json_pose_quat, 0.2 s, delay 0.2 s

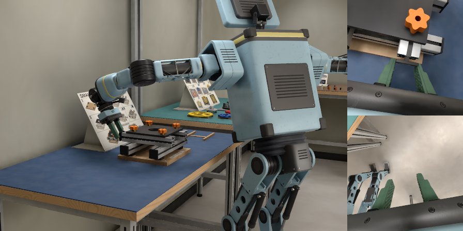R 300 -425 209, -1 0 -100, 12 -99 0, 48. L 265 613 95, -42 -31 -85, -59 81 0, 39. Base. Camera -1526 1315 525, 86 -47 -17, -48 -88 1
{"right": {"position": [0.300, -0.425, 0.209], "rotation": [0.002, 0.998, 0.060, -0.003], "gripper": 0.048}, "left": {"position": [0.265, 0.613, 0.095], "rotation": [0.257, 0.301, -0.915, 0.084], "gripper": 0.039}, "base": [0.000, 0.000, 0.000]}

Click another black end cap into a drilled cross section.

{"left": {"position": [0.274, 0.620, 0.118], "rotation": [0.258, 0.301, -0.914, 0.085], "gripper": 0.029}}
